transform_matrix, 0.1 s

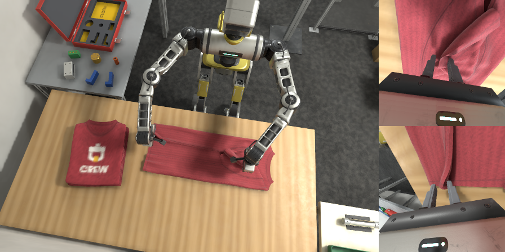R 499 -341 822, -46 0 -89, 89 0 -46, 26. L 596 169 826, 2 0 -100, -100 0 -2, 30. Base. Camera 926 -77 2104, -36 -5 -93, -17 99 1
right matrix: 0.001 0.890 -0.456 0.499 1.000 0.000 0.002 -0.341 0.001 -0.456 -0.890 0.822; gripper: 0.026
left matrix: 0.004 -1.000 0.017 0.596 -1.000 -0.004 0.001 0.169 -0.001 -0.017 -1.000 0.826; gripper: 0.030
base: 0.000 0.000 0.000

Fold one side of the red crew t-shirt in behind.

right matrix: 0.001 0.921 -0.388 0.506 1.000 -0.002 -0.002 -0.341 -0.002 -0.388 -0.921 0.822; gripper: 0.036
left matrix: 0.004 -0.997 0.073 0.613 -1.000 -0.004 0.002 0.168 -0.002 -0.073 -0.997 0.821; gripper: 0.040
